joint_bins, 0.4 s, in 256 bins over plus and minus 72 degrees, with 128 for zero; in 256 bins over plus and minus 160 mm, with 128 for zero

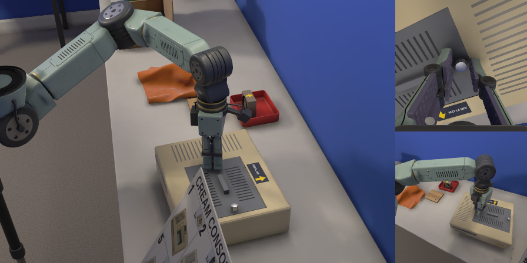R joints -30 110 82 100 68 94 -50, 678 -190 883, 0 0 -100, 37 93 0, 23. Torso joints 541. Camera 436 -1158 1706, 17 78 -60, 97 -24 -4

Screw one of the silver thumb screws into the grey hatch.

128 129 129 128 127 127 38 48 127
